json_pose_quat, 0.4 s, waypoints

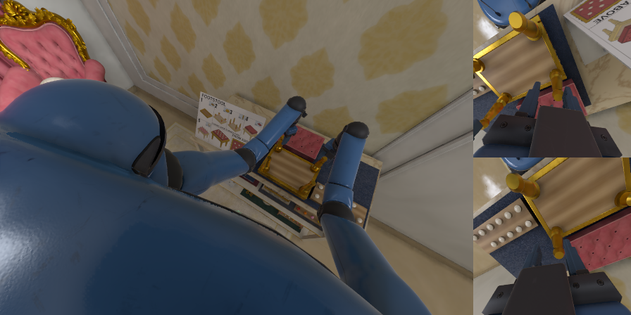R 626 -116 200, -1 0 -100, 31 95 0, 46. L 628 119 200, -1 0 -100, 60 80 0, 46. Base. Camera 84 37 881, 40 28 -87, 57 -82 0
{"right": {"position": [0.626, -0.116, 0.200], "rotation": [0.002, -0.160, -0.987, 0.002], "gripper": 0.046}, "left": {"position": [0.628, 0.119, 0.200], "rotation": [0.003, -0.314, -0.949, 0.000], "gripper": 0.046}, "base": [0.000, 0.000, 0.000]}

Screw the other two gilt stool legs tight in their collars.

{"right": {"position": [0.654, -0.116, 0.200], "rotation": [-0.001, -0.047, -0.999, -0.001]}, "left": {"position": [0.655, 0.120, 0.199], "rotation": [0.000, -0.209, -0.978, 0.002]}}
